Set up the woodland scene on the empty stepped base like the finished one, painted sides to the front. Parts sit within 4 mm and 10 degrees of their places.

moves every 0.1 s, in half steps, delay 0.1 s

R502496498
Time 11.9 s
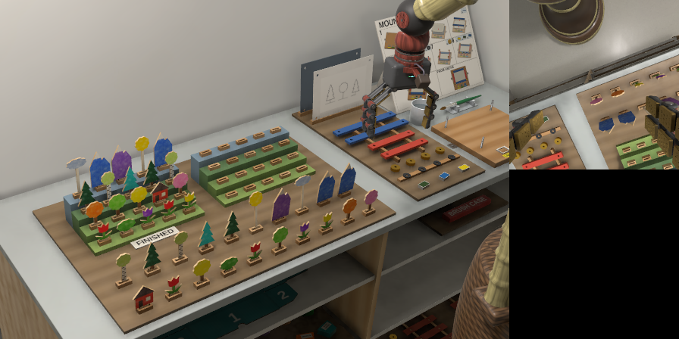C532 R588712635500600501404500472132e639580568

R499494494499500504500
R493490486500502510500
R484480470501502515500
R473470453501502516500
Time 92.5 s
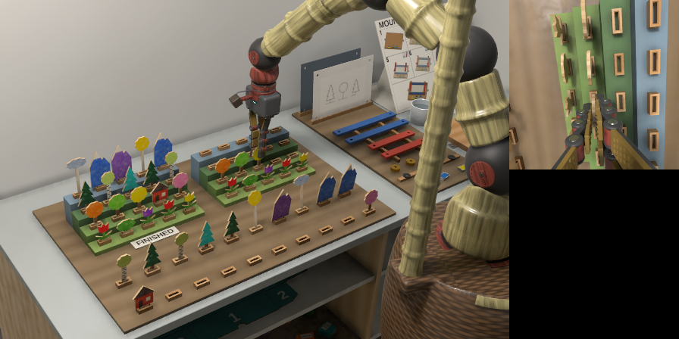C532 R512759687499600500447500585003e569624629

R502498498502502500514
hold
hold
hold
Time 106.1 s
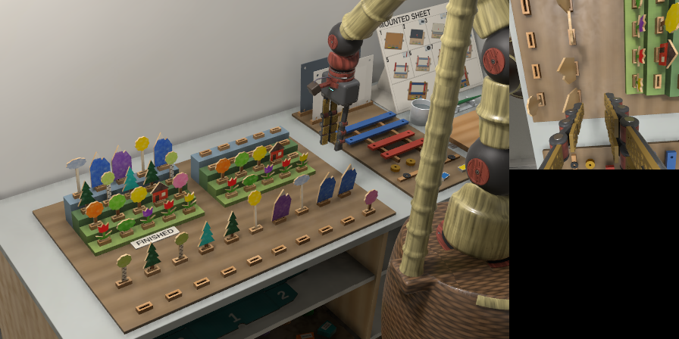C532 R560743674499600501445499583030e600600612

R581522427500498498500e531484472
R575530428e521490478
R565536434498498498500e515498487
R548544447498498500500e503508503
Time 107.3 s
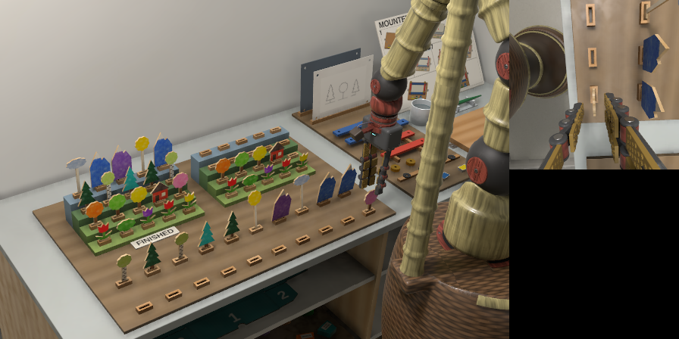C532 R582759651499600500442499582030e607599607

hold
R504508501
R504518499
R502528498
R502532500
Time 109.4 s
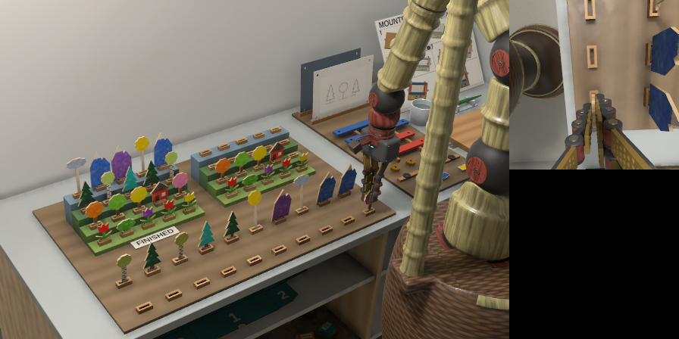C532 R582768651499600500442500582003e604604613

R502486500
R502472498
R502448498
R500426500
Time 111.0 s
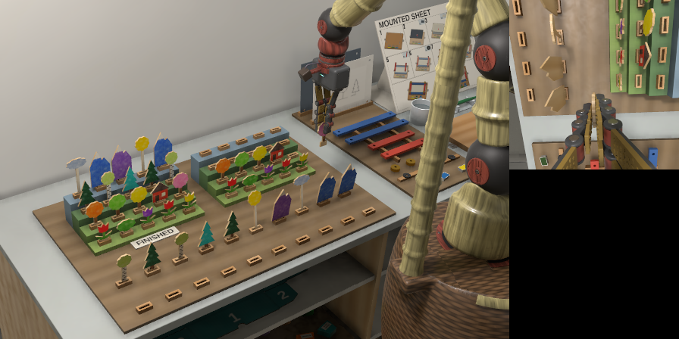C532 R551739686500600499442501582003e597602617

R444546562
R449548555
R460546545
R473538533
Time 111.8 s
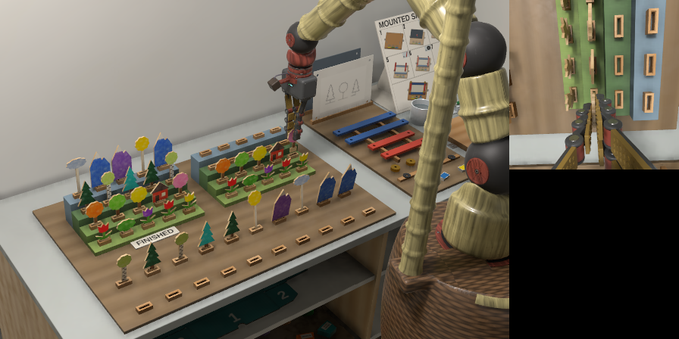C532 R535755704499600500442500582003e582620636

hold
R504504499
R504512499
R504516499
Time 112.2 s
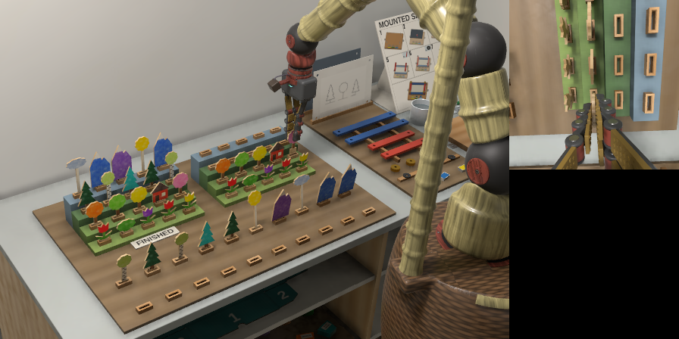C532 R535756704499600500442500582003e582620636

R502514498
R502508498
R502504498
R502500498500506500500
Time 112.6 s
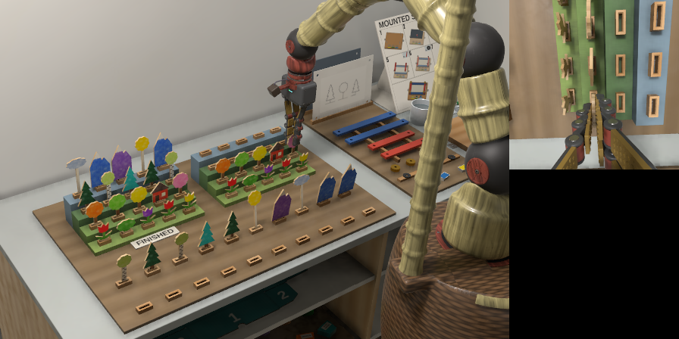C532 R535759704499600500442500582003e581622637

R502498498500512500500
hold
hold
R502496498500502500514
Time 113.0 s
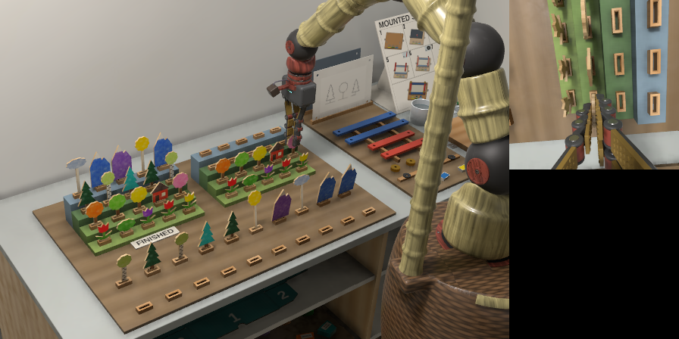C532 R535760704500600500447500585003e581622638

hold
hold
hold
hold
hold
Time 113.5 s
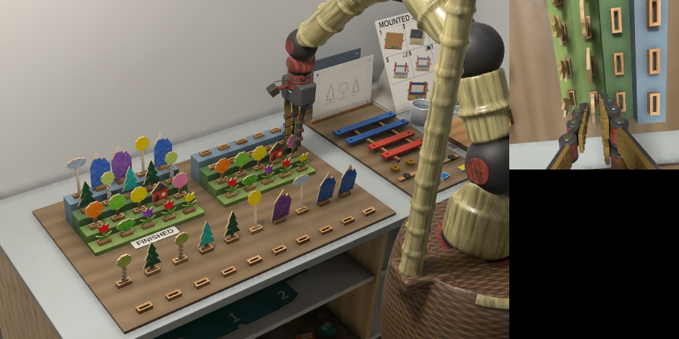C532 R535760704500600500447500585018e581622638

R502494498
R502488498
R502480498502500502510
R502466498
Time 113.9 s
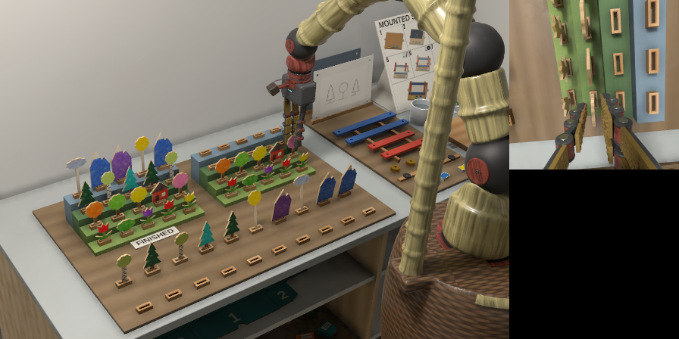C532 R535759704500600500447500585020e581622637

R504456499500500500500
R502460498
R502474498
hold
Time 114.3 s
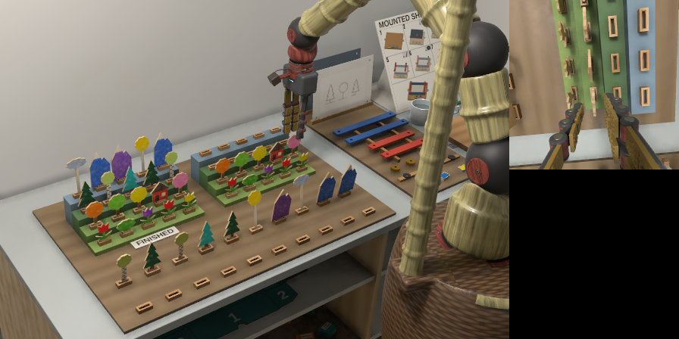C532 R536751703499600500447499585030e583618635

R502494500
R502496498
hold
hold
hold
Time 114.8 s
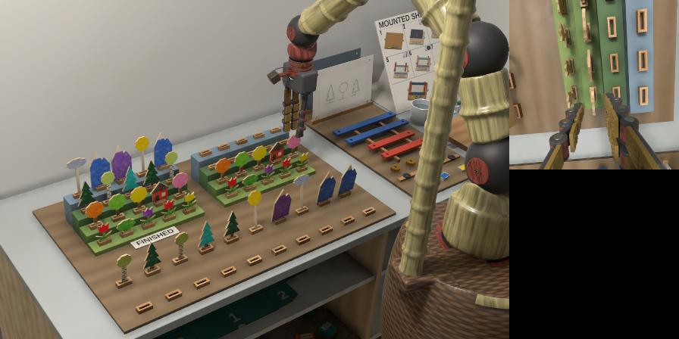C532 R535751704499600500447500585030e583618634

hold
R503496497
hold
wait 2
R498492489500500500507
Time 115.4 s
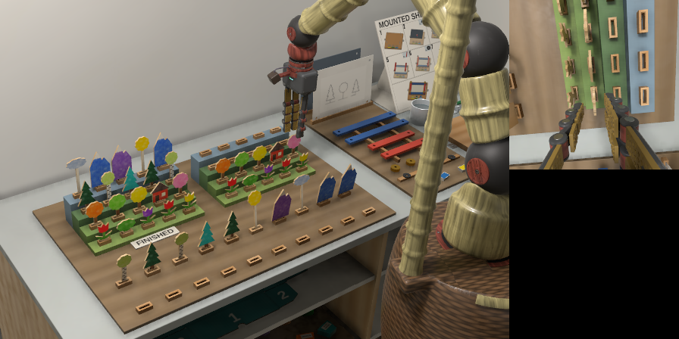C532 R535750703499600500447500585030e583617634

R493490476
R481488453500498500500
R471488433
R465490417
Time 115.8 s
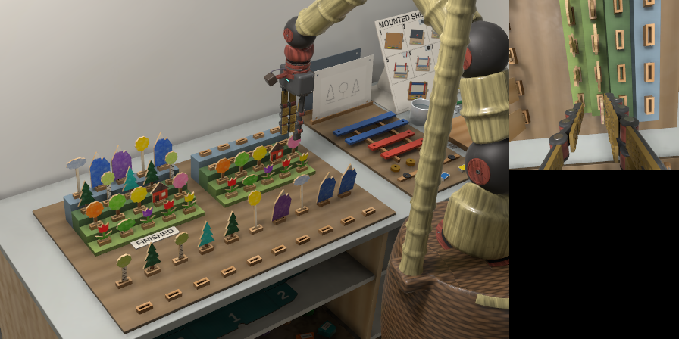C532 R532749696499600500447500585030e583616631

R460490410
R459492405500498500500
R459492405
R459490405
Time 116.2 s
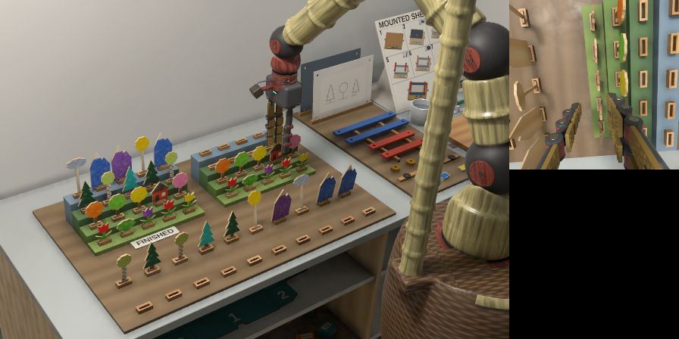C532 R523748677500600501446499584037e580611621

R459490405498498502500
R459492405
R459492405
R459492405500498500500
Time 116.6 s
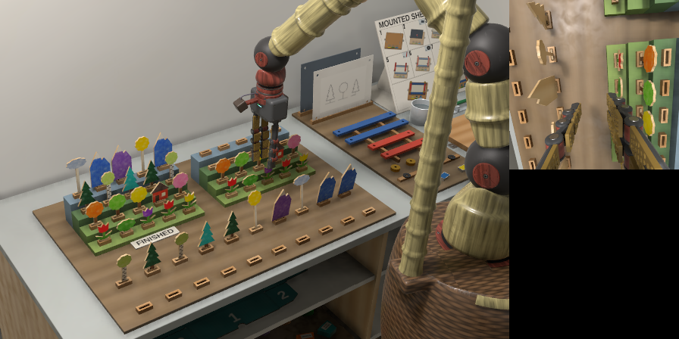C532 R513747656499600501445499583037e577608610

R459492405
R459494405
R458498407498498502500
R460506412
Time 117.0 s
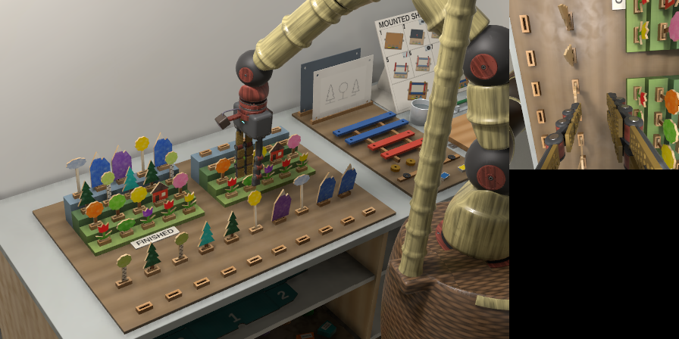C532 R503746636500600501444499583037e573606600

R464516419
R475526437
R482532457
R492528478500498502500
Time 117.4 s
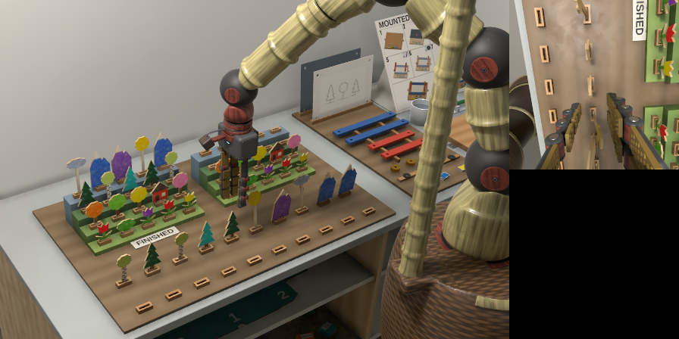C532 R496751620500600501443499582037e568608594

R500520490
R502508498
hold
hold
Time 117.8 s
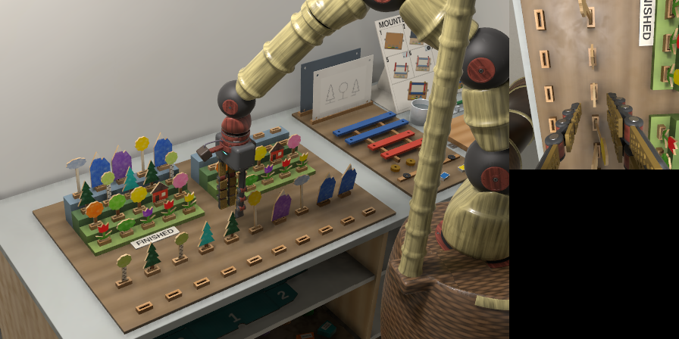C532 R495755619499600501443499582037e565611593

hold
R502504498498500500500
R502516498
R502532500
R502542500
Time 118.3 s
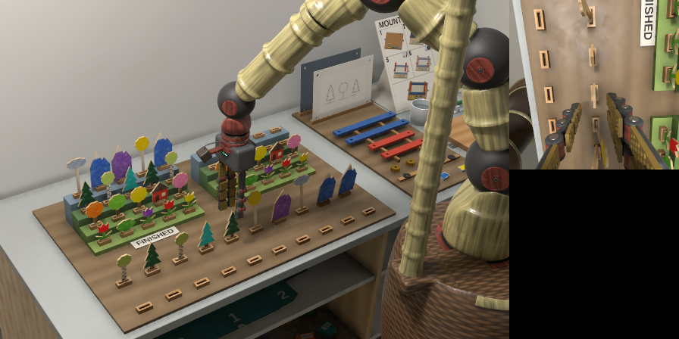C532 R495757619499600500443500582037e563612594

R502540498
R504532499500500500500
R504522499
R502512498
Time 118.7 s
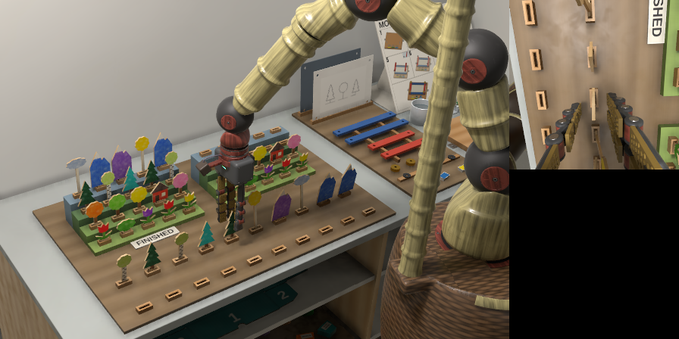C532 R495766619500600499443500582037e559617596

hold
hold
R504496499500500500463
hold
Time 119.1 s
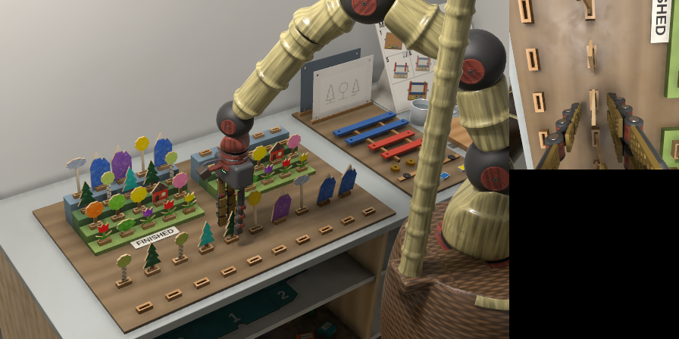C532 R495768619500600499443500582037e558618596

R502496498
hold
hold
hold
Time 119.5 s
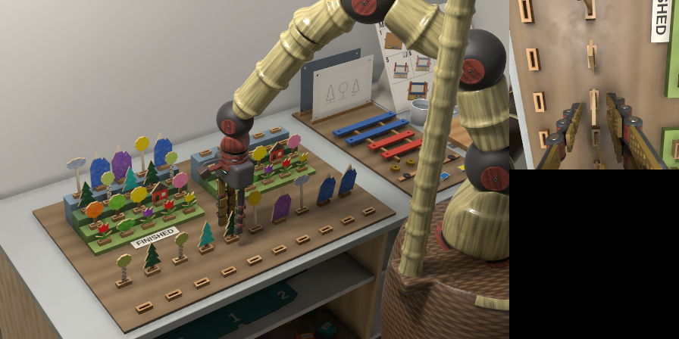C532 R495768619500600499443500582033e558618596

hold
hold
hold
hold
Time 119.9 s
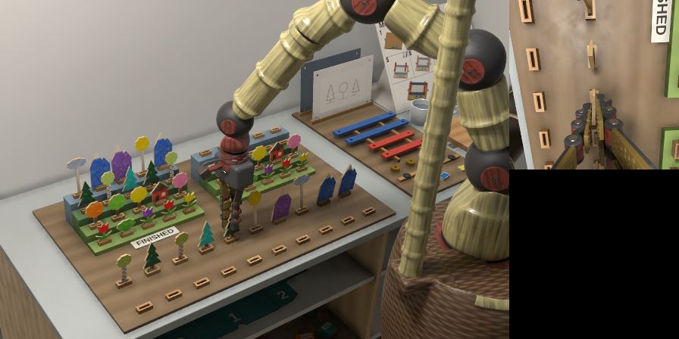C532 R495768619500600499443500582004e558618596

hold
hold
R502494498
R502484498
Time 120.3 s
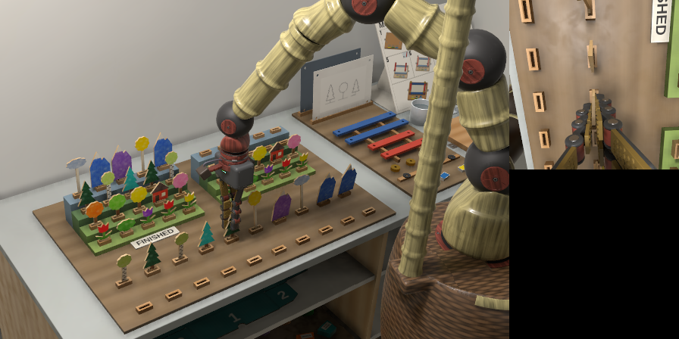C532 R495768619500600499443500582003e558618596

R502470498
R502446500
R501426504
R495420523
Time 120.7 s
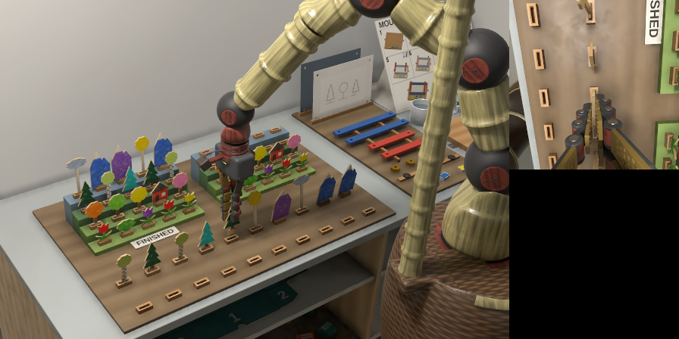C532 R495760619499600500443500582003e561615595

R490424545
R482430568
R481438582
R479446590502500500500
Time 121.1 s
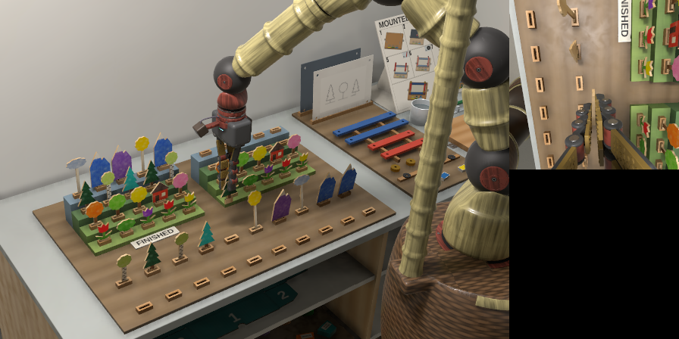C532 R492744630500600499443501582003e567609597

R478454593
R480462596
R479472598
R480488602
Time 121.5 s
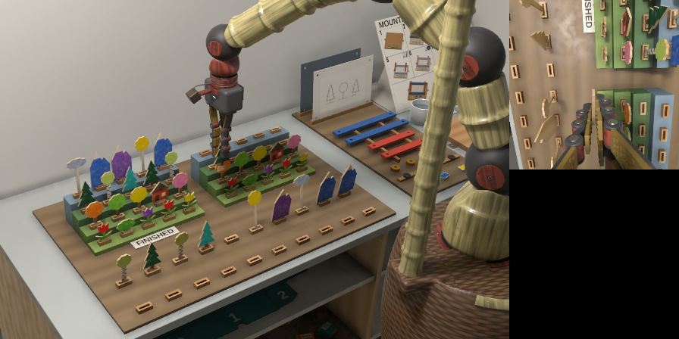C532 R487736651500600499443500582003e566611605

R481504600
R485526591
R488544577
R495554552
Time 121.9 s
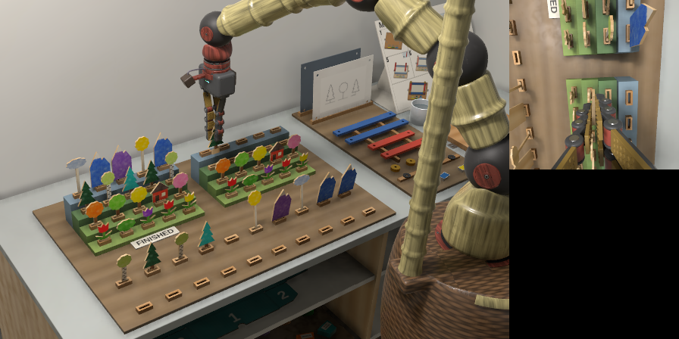C532 R483739673500600499443501582003e560620617

R498552528
R500538508
R502520500
R502506498
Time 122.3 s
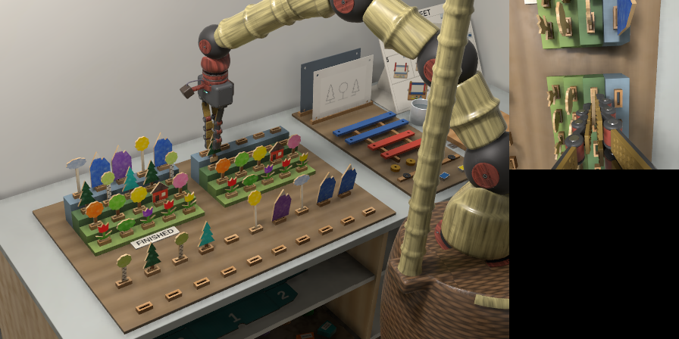C532 R482749679500600500443500582003e556629623

hold
R502498498
hold
R503498497
R503504497
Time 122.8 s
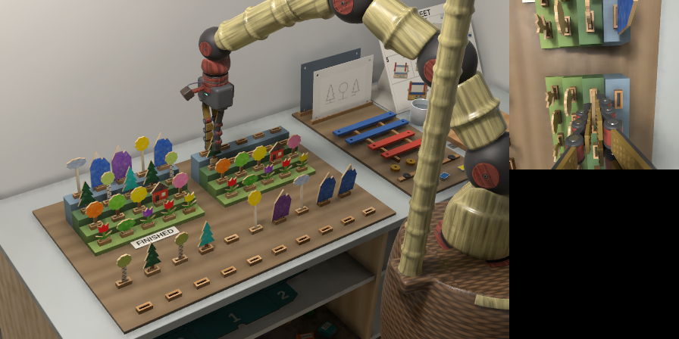C532 R482750679500600500443500582003e556629624

R503512497
R502516498
R502514498
R503510497
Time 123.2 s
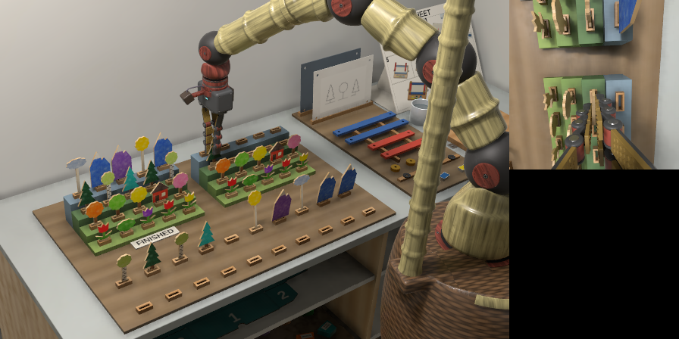C532 R482754679500600500443500582003e555631624

R502504498
R502498498502506500500
R502498498502512500500
hold
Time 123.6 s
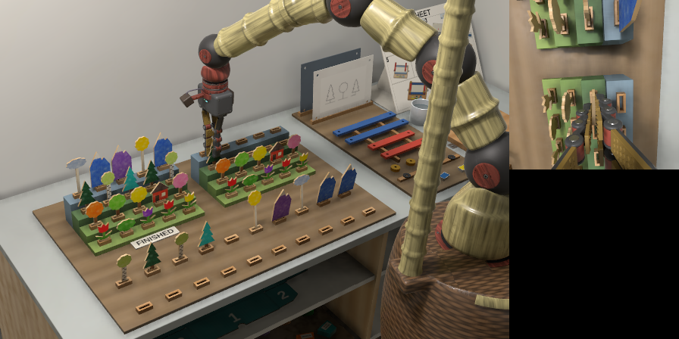C532 R482755679500600501445499584003e555631624

hold
hold
R502496498500502502518
hold
hold
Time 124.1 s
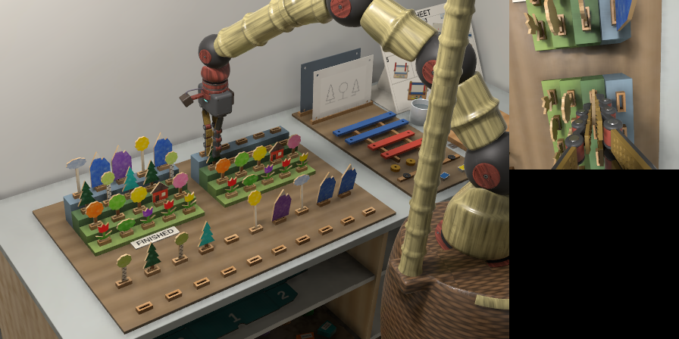C532 R482755679500600501447499585003e555631624

R502496498500500500500
hold
hold
hold
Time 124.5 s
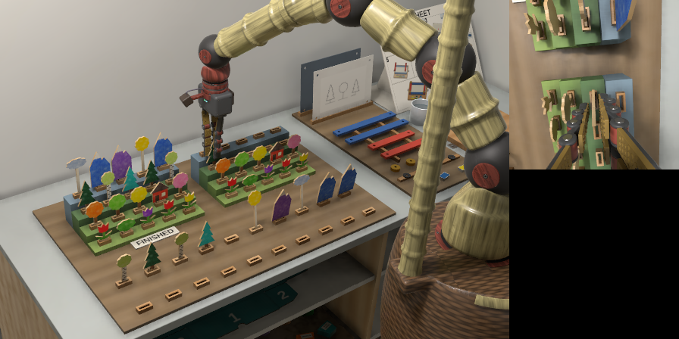C532 R482755679500600501447499585018e555631624

hold
R504494499500500500513
R502484498
R502470498
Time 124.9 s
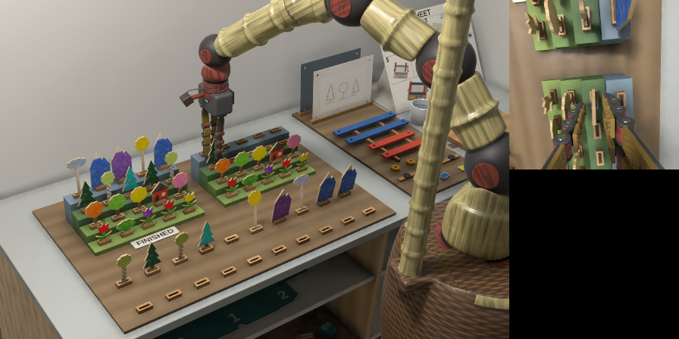C532 R482755679500600501447499585024e555631624

R502446498
R503430497
R495426495500498500500
R487440485
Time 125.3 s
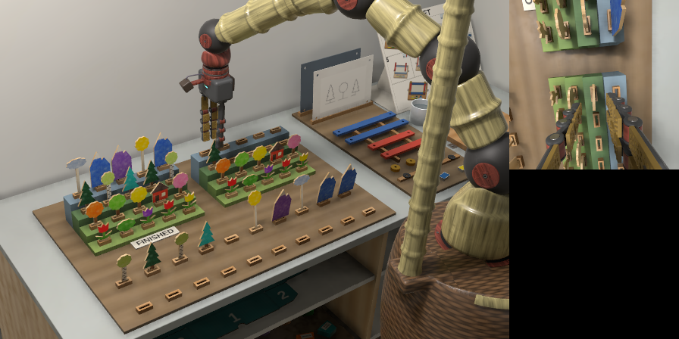C532 R482743678499600501447499585037e557626622

R477462464
R471482443500498500500
R470500420
R473512406
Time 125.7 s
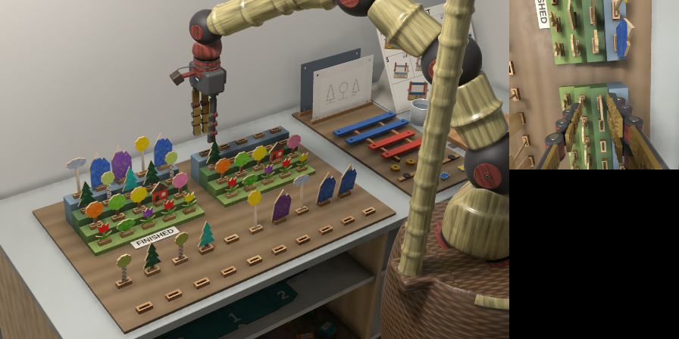C532 R476737669500600501446499584037e557623618

R478520401498498500500
R482522400
R484522401
R489524399
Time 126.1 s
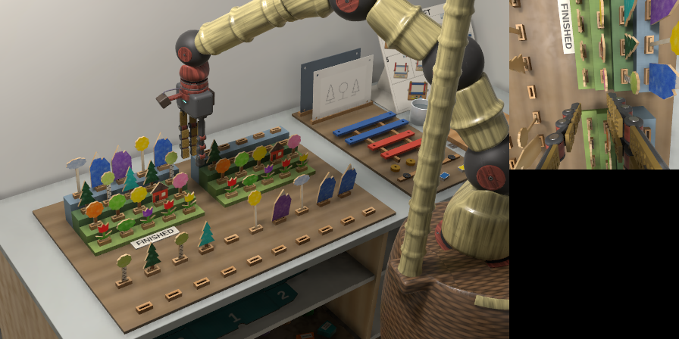C532 R470742648500600500445500583037e554622608

R489522399500498502500
R491520398
R493520398
R493518398498498500500
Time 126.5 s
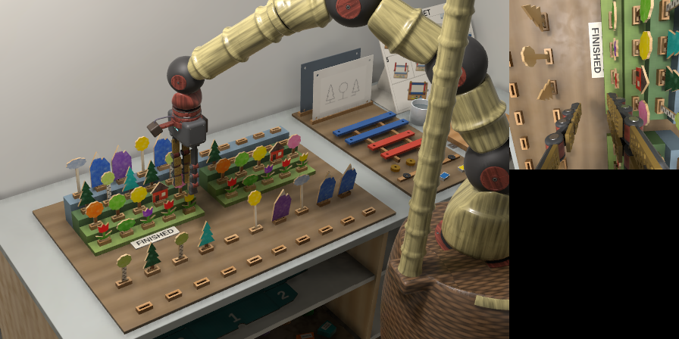C532 R467748626500600501444499583037e552621598

R495516401
R497516407
R498512422
R501508437498498502500
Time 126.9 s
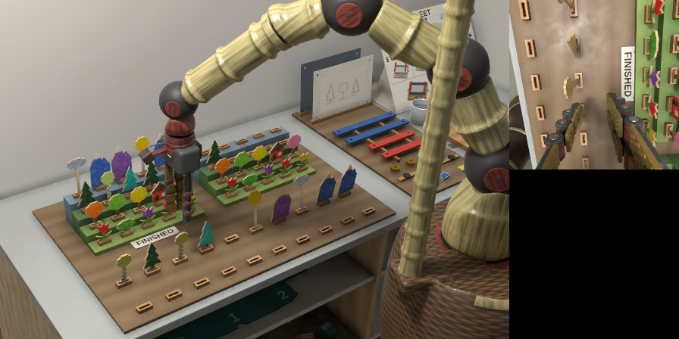C532 R465752606500600500443500582037e549621589

R502506460
R503506478
R502502490500500500500
hold
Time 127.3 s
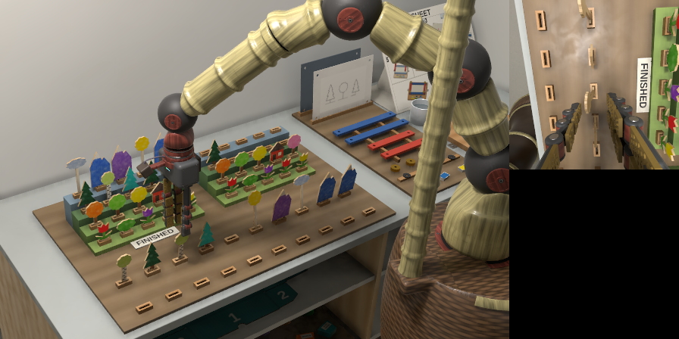C532 R465754598500600500443500582037e549621584

hold
R504496499
hold
hold
R502506498
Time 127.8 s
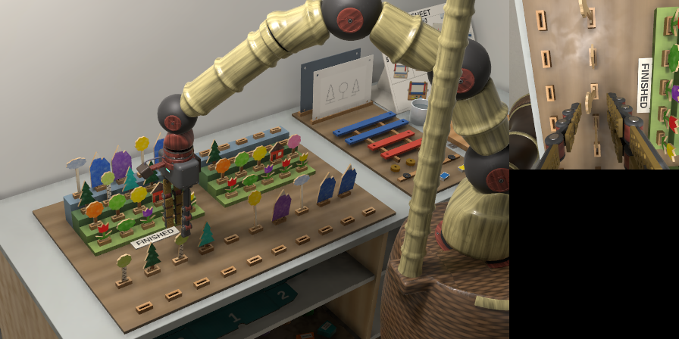C532 R465754598500600500443500582037e549621584

R502518500
R502530500
R502532500
R502524498
